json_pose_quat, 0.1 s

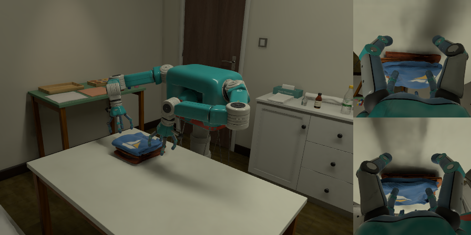R 467 -144 86, -4 24 -97, -82 54 17, 97, tips 0 -56 124, 54 0 124, 0 54 124, -54 0 124. L 426 160 89, 5 -24 -97, 57 81 -17, 97, tips 0 56 123, 54 0 124, 0 -54 123, -54 0 124. Base. Camera 1164 1118 655, -62 -71 -33, -76 64 3
{"right": {"position": [0.467, -0.144, 0.086], "rotation": [0.041, -0.464, 0.877, 0.117], "gripper": 0.097, "thumb": [0.000, -0.056, 0.124], "index": [0.054, 0.000, 0.124], "middle": [0.000, 0.054, 0.124], "ring": [-0.054, 0.000, 0.124]}, "left": {"position": [0.426, 0.160, 0.089], "rotation": [0.059, 0.292, 0.948, -0.110], "gripper": 0.097, "thumb": [0.000, 0.056, 0.123], "index": [0.054, 0.000, 0.124], "middle": [0.000, -0.054, 0.123], "ring": [-0.054, 0.000, 0.124]}, "base": [0.000, 0.000, 0.000]}

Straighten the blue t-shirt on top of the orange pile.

{"right": {"position": [0.467, -0.147, 0.068], "rotation": [0.046, -0.463, 0.876, 0.131], "gripper": 0.101, "thumb": [0.000, -0.057, 0.123], "index": [0.057, 0.000, 0.123], "middle": [0.000, 0.057, 0.124], "ring": [-0.057, 0.000, 0.123]}, "left": {"position": [0.426, 0.163, 0.071], "rotation": [0.067, 0.291, 0.946, -0.128], "gripper": 0.100, "thumb": [0.000, 0.057, 0.123], "index": [0.057, 0.000, 0.123], "middle": [0.000, -0.057, 0.122], "ring": [-0.057, 0.000, 0.123]}}
